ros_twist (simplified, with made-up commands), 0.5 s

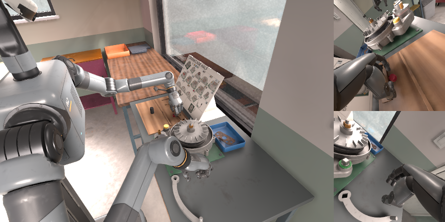R 456 -221 127, -1 -2 -100, 100 0 -1, 38, tips 16 19 124, 26 74 125, 6 74 125, -13 41 66. L 582 289 27, -1 2 -100, -14 99 2, 17, tips 17 -23 107, 26 -70 109, 6 -44 75, -13 -41 67. Base. Camera 262 -575 702, 24 78 -58, 93 -35 -8

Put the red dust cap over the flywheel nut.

right_twist: {linear: {x: -0.021, y: -0.050, z: -0.037}, angular: {x: 0.00, y: 0.01, z: -0.06}}
right_gripper: {position: 0.039}
right_thumb: {thumb_x: 0.000, thumb_y: 0.000, thumb_z: 0.000}
right_index: {index_x: 0.000, index_y: 0.000, index_z: 0.000}
right_middle: {middle_x: 0.000, middle_y: 0.000, middle_z: 0.000}
right_ring: {ring_x: 0.000, ring_y: 0.000, ring_z: 0.000}
left_twist: {linear: {x: 0.000, y: 0.000, z: 0.000}, angular: {x: 0.00, y: 0.00, z: 0.00}}
left_gripper: {position: 0.017}
left_thumb: {thumb_x: 0.000, thumb_y: 0.000, thumb_z: 0.000}
left_index: {index_x: 0.000, index_y: 0.000, index_z: 0.000}
left_middle: {middle_x: 0.000, middle_y: 0.000, middle_z: 0.000}
left_ring: {ring_x: 0.000, ring_y: 0.000, ring_z: 0.000}
cmd_vel: {linear: {x: 0.000, y: 0.000}, angular: {z: 0.000}}
